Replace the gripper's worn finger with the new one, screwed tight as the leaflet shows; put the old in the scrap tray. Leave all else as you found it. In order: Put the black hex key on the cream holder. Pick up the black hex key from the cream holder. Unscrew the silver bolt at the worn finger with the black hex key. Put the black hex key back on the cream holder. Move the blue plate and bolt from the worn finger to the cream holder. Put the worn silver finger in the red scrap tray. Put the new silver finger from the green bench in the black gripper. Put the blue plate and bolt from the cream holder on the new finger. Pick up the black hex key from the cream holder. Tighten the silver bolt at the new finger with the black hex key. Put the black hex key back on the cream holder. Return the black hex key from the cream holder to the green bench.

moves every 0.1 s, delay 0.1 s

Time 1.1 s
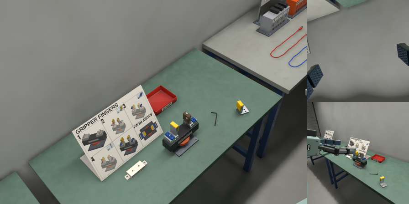C547 R651734486453529583414505449138e664701343

hold
R500497500
R500490500e500491500
R500482500e500482500
R500477500e500478500
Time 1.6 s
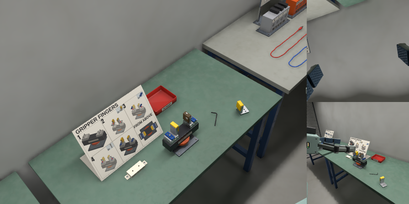C547 R651731485453529583414505449138e664700343

R500478500e499479500
R500480500e500479500
R500487500e502482501
hold
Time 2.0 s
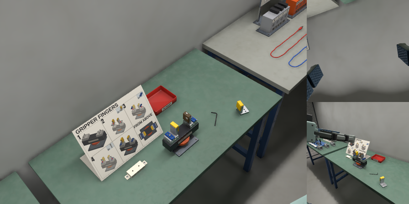C547 R651722486453529583414505449138e664690343

hold
hold
hold
hold
B502500503
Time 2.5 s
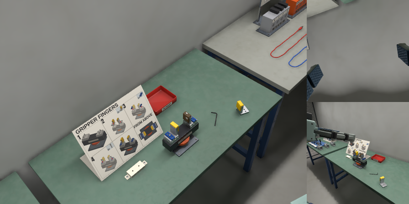C547 R651722485453529583414505449138e664688343

B512501513
B527503530
B541506546
B551508557
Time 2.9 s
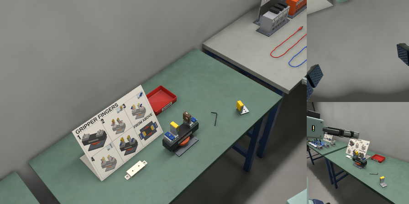C547 R641721491448529580417505444138e663688348

B556509563
B554508561
B548507554
B538505543
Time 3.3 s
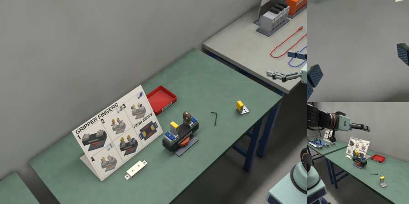C547 R608722506434529569429505430138e657688368

B523503526
hold
hold
hold
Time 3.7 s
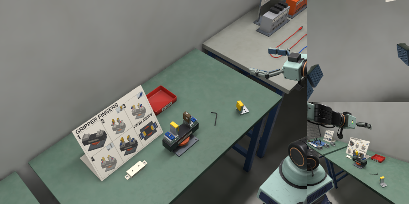C547 R595722509430529565433505426138e652688377

hold
hold
hold
hold
Re505502500
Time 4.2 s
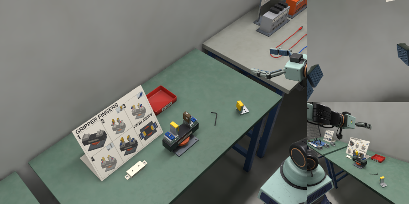C547 R596721509430529565433505426138e652688377

Re512504500
Re516505501
R501501502500500499460e514503504
R500508510500498496460e504492515
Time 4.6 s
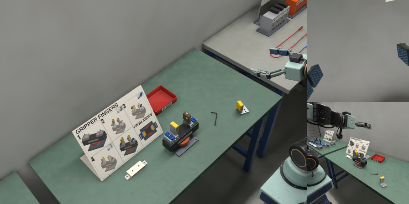C547 R596721509430529565433505426138e657690377

R500515520501496493460e497482530
R500523531501493489460e494475546
R500528537501491486460
R497533539501490484460
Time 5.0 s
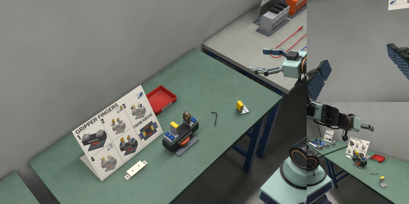C547 R596727517429535561439512422104e657683389

R493536537501490484461
R490539532502488483500
R487542527502485482500
R484545516502483481500
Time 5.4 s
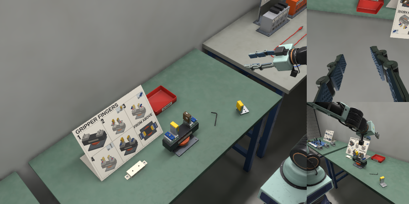C547 R594743533430552549459526413050e643673417

R483547505501482481500
R484546491501482482500
R486546483501480483500
R487547486500478484500
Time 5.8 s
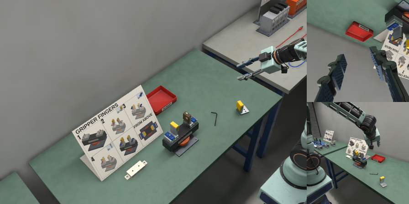C547 R586763536436571531493535407050e624672436

R488549496499477484500
R488550507498477485500
R489549514498476487500
R490547517497476489500
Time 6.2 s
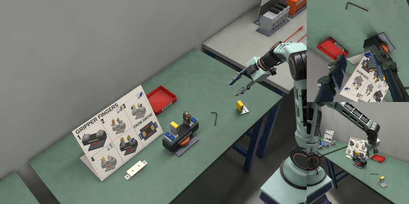C547 R581784533448585510534531411050e607679452

R490547518496476489500
R489547518496476491500
R489547518496475492500
R490548518495475493500e478555542
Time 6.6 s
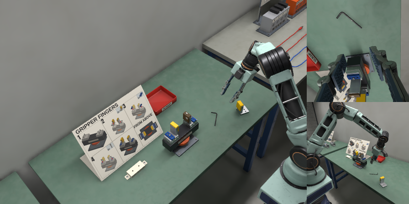C547 R576805541463592487568518429050e593696474

R489547518494475494500
R490544518493477496500
R491540517493478497500
R493529512496484498500
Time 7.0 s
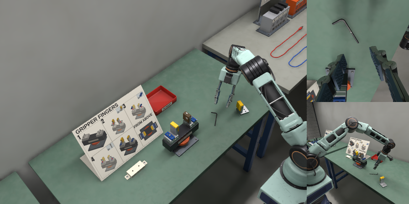C547 R571826549481592467591504459050e586723493

R494519508498490499500
R497508504499496500500
hold
hold
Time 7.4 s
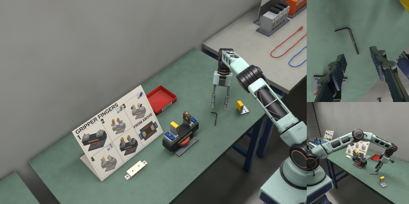C547 R569835552490590458597499475050e586739500

hold
R498509500501500500470
R496519499
R495526497
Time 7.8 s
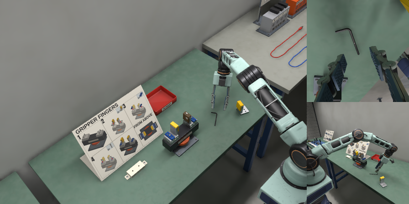C547 R569836552490591459597500475050e586740500

R496529497
R497525498
R498518500
R500509500
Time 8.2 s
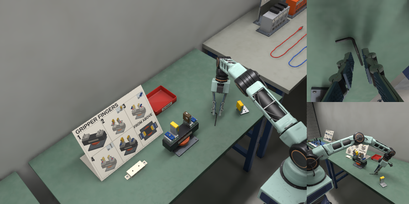C547 R567848551490591459597500475020e585746501

hold
hold
hold
hold
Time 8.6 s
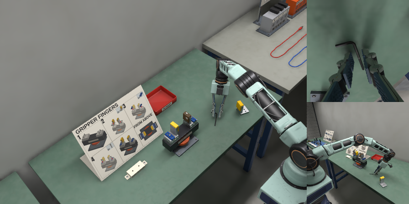C547 R567850551490591459597500475020e585747502

R500502500
R500504500
R500505500
R500505500
R500505500
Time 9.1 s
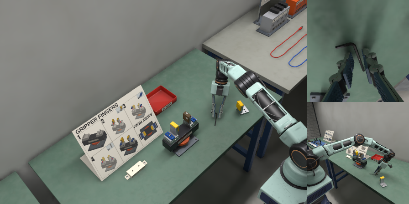C547 R567851551490591459597500475020e585748502

R500500500
hold
hold
hold
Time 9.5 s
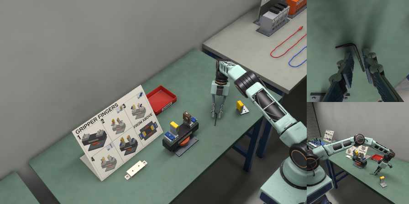C547 R567851551490591459597500475020e585748502

hold
hold
R500502499500500501500
R500503499499500501480
hold
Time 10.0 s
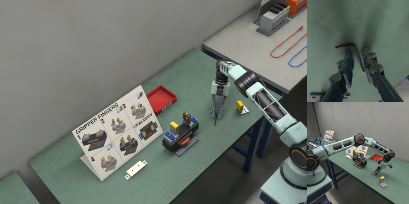C547 R567851551489591460597501475020e585748502

hold
R499503499
hold
hold
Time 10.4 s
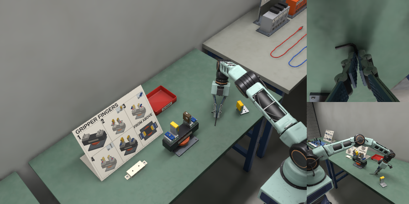C547 R567852551489590459597500475005e586749502

hold
hold
R499490499
R498476498501500500500
R495464489504498502500
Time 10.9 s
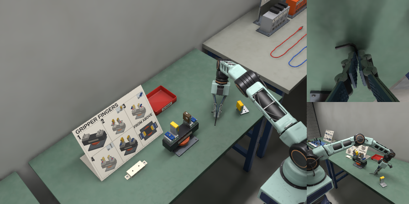C547 R567849551489590459597501475005e586748502

R491461477507497504500
R486462466511495505500
R483466459513494505500
R481469456514493505500e493437445
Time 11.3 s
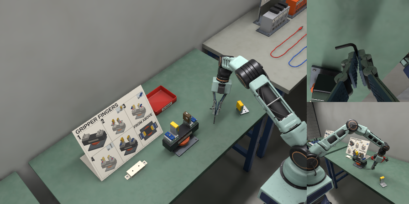C547 R563833540484594471598510481005e581723490

R481472456514492505500
R480474456515491505500
R478476455515490505500
R475478455516490504500
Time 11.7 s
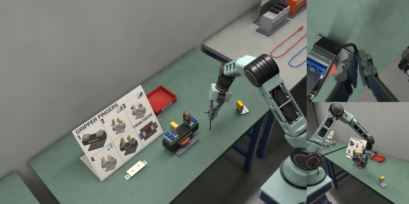C547 R554821521478597491598522497005e582697466

R473480456516489504500
R470482457517488505500
R466485460517487505500
R461488464517487505500
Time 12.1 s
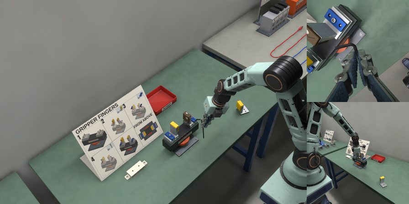C547 R541812502471595512594526519005e591682445

R456491468517486506500
R453494470518486506500
R453497473518487506500
R451501472518486507500
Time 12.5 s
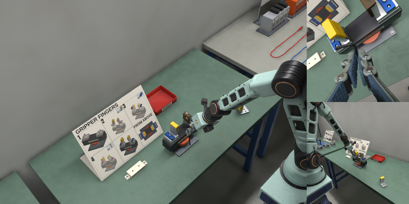C547 R522809488459586530586525545005e594679435

R451503472518486507500
R451505475518487508500
R449509477518487509500
R448514481517488509500
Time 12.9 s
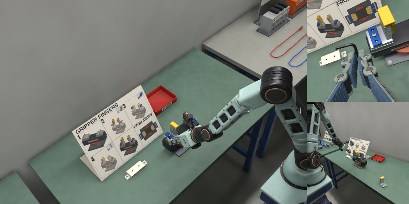C547 R501811476444571542572517567005e584684434

R448517485516490508500
R448519487515492508500
R450522489515493508500
R456527494513494506500
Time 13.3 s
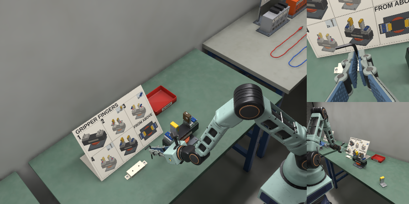C547 R478818469430553549561507579005e565698431

R464531498510496505500
R478529501505498503500
R492524502
R499514503
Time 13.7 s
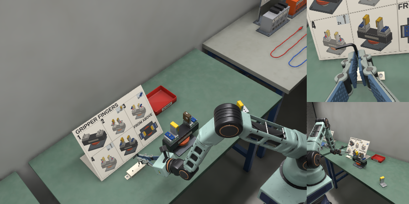C547 R465830468425542551556501583005e550717428

hold
hold
hold
hold
R499503502502500501500
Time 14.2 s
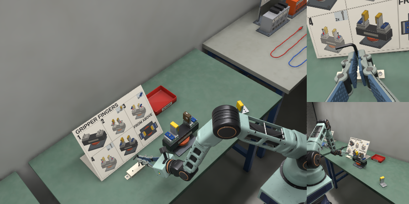C547 R465832468425543551556501583005e548720429

R497506503504500501500
R497507503504501502500
R497505503503501502500
hold
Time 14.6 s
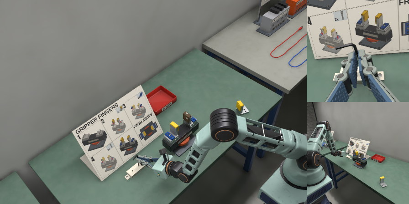C547 R464834469425539553557499582005e546724428

hold
R500500500
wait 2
R500501499
R500503499
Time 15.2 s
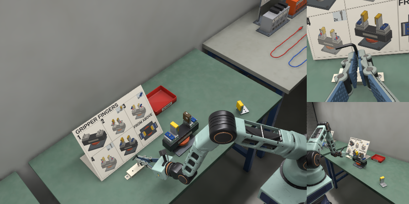C547 R464835470424538553557498582005e546725427

R499504499499501500500
R499504500
R500500500500500500500
hold
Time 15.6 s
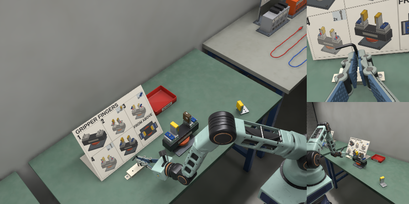C547 R464835469425538554558499582005e545726427

hold
hold
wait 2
R500495500
R500490500
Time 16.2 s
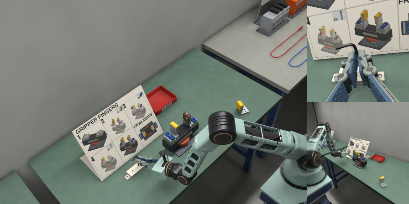C547 R464835469425538554557498582005e545726427

R500488499499500499500
R501491499
R500495500500500500500
R500498500
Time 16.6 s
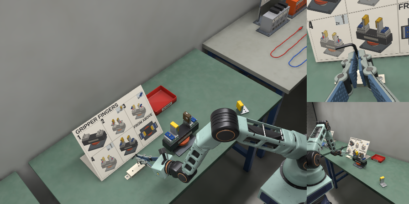C547 R464831469425539553557499582005e547722427

hold
hold
R500504500499500499500
R500508500497499498500
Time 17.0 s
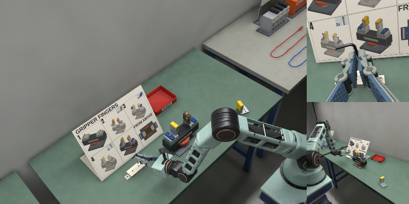C547 R464831469425539553557499582005e548721427

R500509501497499498500
R501508501497499499500
R500505500
hold
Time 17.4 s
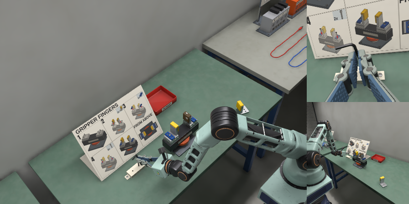C547 R464834469425542551556501583005e547722429

R500500499
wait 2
R500501500500500499500
R500503499
R500504499
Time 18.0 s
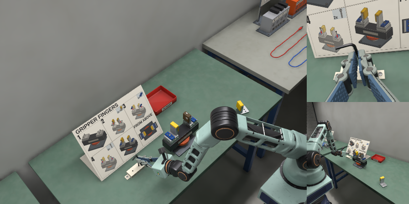C547 R464834469425543551556501583005e547722429

R501505500
R500505500500499500500
R500504500
R500504500
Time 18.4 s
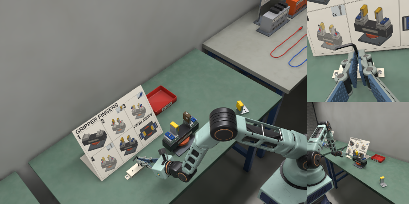C547 R464836469425543550556500583005e546724429

R500504500
R500503500
hold
hold
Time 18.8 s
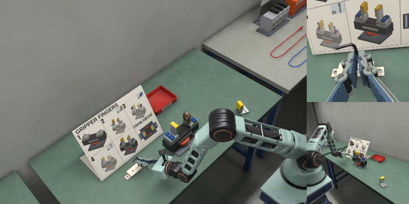C547 R464838469425543550556500583005e546725430

R500501500500500500520
hold
R500500500
R500499500
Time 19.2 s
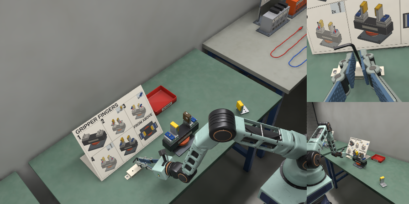C547 R464838469425543550556500583018e546726430

hold
hold
hold
hold
R506496496
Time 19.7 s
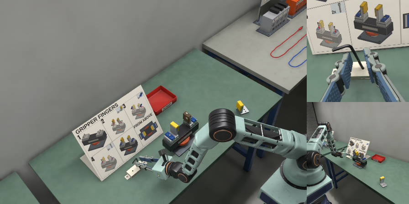C547 R464838469425543550556500583026e546725430

R513491492500501500503
R518482490500501500503
R518474491
R517470494
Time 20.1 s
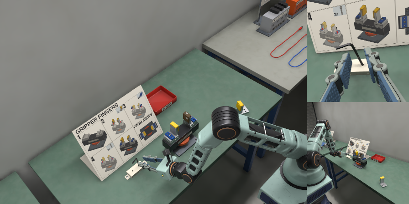C547 R470832466425543551556501583029e548720428

R514471496
R510478497
R507485498
R503493499
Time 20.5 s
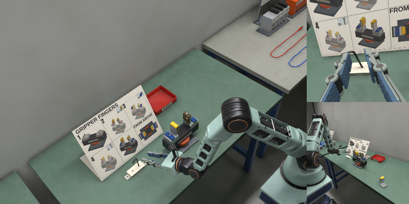C547 R476821464425543551556501583029e555709426

hold
hold
hold
B502504500
B507512500
